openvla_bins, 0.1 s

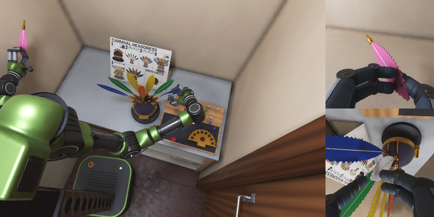R 48 -72 1077, -57 -11 81, -31 95 -8, 21, tips 0 -30 145, 12 8 138, -12 8 138. L -716 -311 967, 6 -100 5, 3 5 100, 0, tips 0 22 146, 12 13 123, -12 14 121. Base. Camera 2022, 0 -42 -91

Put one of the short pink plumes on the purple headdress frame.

132 127 121 129 140 117 70 128 128 128 128 131 129 128 131 129 128 128 128 128 128 128 1 128 128 128 128 128 128 128 128 128 128 128 128
